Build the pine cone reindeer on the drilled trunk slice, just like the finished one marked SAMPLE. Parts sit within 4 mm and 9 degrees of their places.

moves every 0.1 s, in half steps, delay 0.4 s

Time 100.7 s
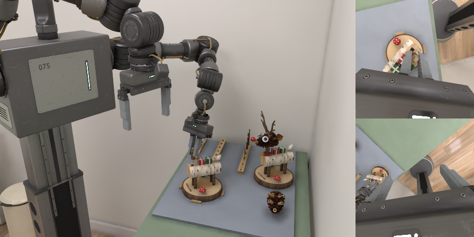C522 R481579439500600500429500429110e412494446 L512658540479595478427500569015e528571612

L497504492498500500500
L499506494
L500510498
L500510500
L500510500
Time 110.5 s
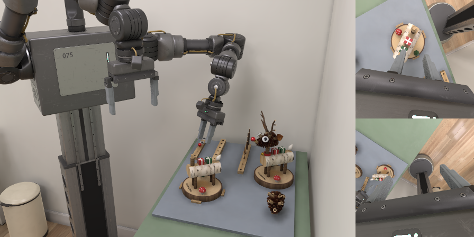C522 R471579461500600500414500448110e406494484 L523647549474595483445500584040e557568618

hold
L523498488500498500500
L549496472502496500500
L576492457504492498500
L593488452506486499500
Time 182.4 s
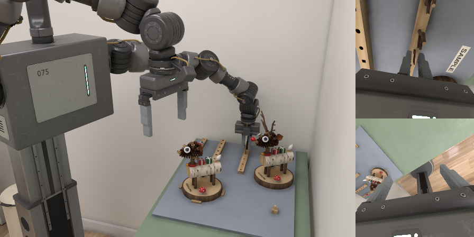C522 R492579431500600500437500422110e423494431 L578689609500600500595500469016e526585595

hold
hold
L500500500500500500495
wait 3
L498498498500500500497
hold
L500500500500500500497
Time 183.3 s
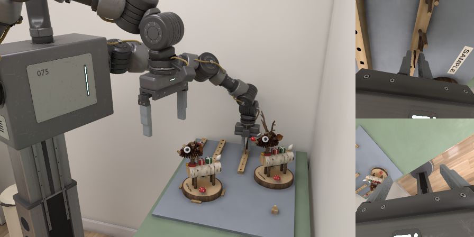C522 R492579431500600500437500422110e423494431 L578690609500600500595500469011e526585595

hold
hold
hold
L500492500500500500497
L500476500
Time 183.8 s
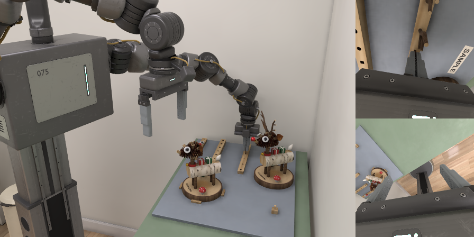C522 R492579431500600500437500422110e423494431 L578690609500600500595500469001e526585595

L494454497498506498500
L483434490494516497500
L466428479489532493500
L449436467483552488500
L439448462479566484500
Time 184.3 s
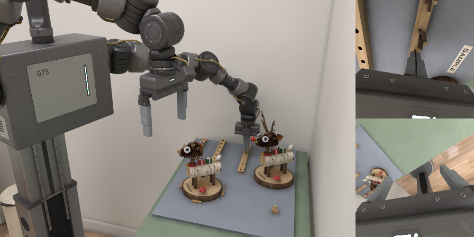C522 R493579431500600500437500422110e423494431 L578687609500600500595500469001e525580598

L437454460478570482500
L437458458478570480500
L438460456478570476500
L438462456480570472500e418496563
L433462458481568468500e416500559
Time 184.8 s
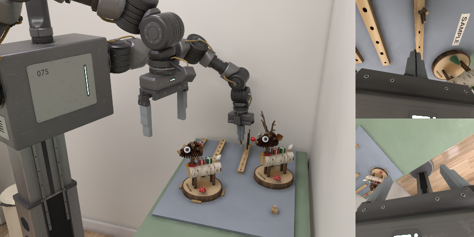C522 R492579431500600500437500422110e423494431 L567672602506599486575486436001e509568620

L435462458483564466500e417498549
L433462458483564462500e418492543
L433464458485564461500e422494537
L435464458486562459500e423496531
L437464458486558455500e423500529
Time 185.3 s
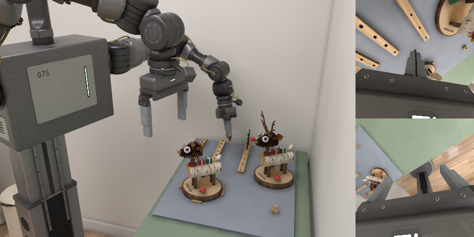C522 R492579431500600500437500422110e423494431 L552662592514592464521462410001e489566636

L435464458488556453500
L435464458490554451500
L436464456491554447500
L436466456491552445500e427510514
L436466454491548443500e429514512
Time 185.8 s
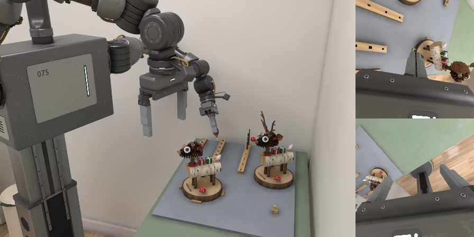C522 R492579431500600500437500422110e423494431 L535653581522580444458456421001e469565644

L436466450493544441500e433516508
L435468446493542441500e433516504
L443478443494534449500
L461494440497520468500
L483506448499510484500
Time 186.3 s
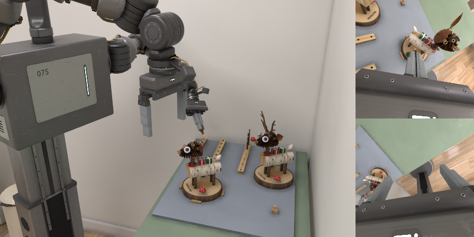C522 R492579431500600500437500422110e423494431 L519644570528564428414484452001e451566647

L499510462
L506510480
hold
hold
hold
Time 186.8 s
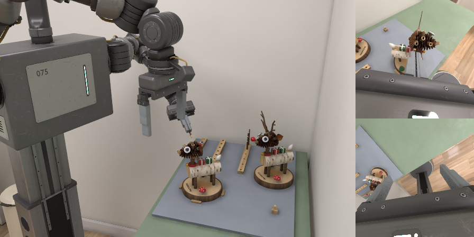C522 R492579431500600500437500422110e423494431 L509641556531552421405512471001e447572647

hold
hold
hold
hold
hold
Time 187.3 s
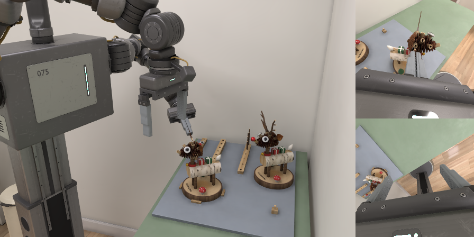C522 R492579431500600500437500422110e423494431 L510642555531552421405512471001e448573647

L498498496
L499496494502498500500
L501494490502496500500
L501496490502496500500
L503500490
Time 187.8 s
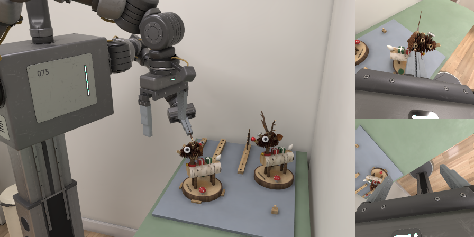C522 R492579431500600500437500422110e423494431 L510642555530553421405512471001e448573647

L503504490
L503504490
L503506492
L503506492
L503506490
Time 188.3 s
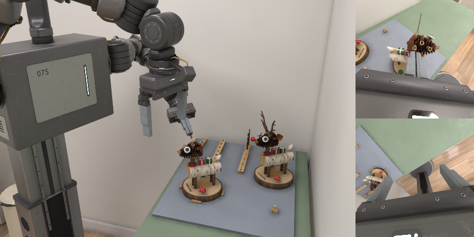C522 R492579431500600500437500422110e423494431 L510642552532554422406512469001e450574647

L503506490
L503506492
L502504496
L500502498
hold
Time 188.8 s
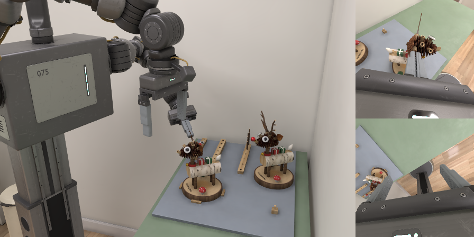C522 R492579431500600500437500422110e423494431 L511643550532553422406512469001e452576646

hold
hold
hold
L500500500502500502519
hold
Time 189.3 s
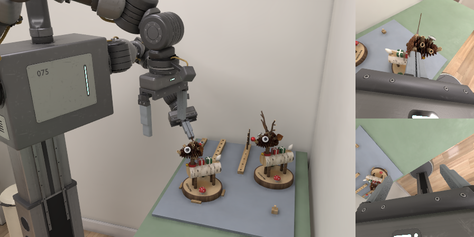C522 R492579431500600500437500422110e423494431 L511644549532553422406512469001e453577646

hold
hold
hold
hold
L497496506
L492488517
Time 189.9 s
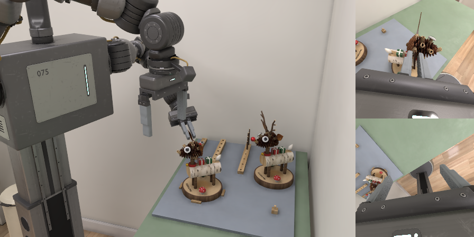C522 R492579431500600500437500422110e423494431 L511644549532554422405511469020e453576646

L485474537
L477460556e433450508
L492464572501492510500e445444505
Re500500498 L523482582503478528500e484444503
Re500504498 L551502579506466545500e530452501
L568516568507458555500e556460499
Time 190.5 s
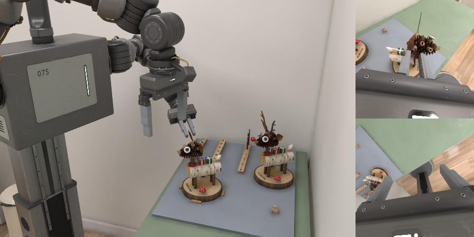C522 R493579431500600500437500422110e423494431 L509641554532554422405511470020e446570647

L573524559509452557500e571472494
L571526557511448555500e573480492
L567526554511446551500
L568526552512442549500
L570528552512438545500
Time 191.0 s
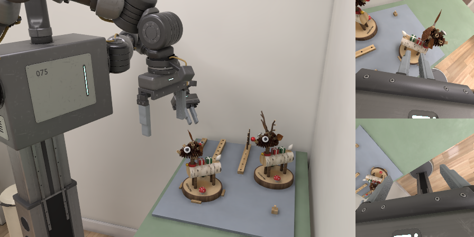C522 R492579431500600500437500422110e423494430 L518639573530567432417484447020e452558647

L572528553514436543500
L570528552515436539500
L570528550517436536500e577512475
L570528550517434532500e577518471
L570526550518432528500e580522463
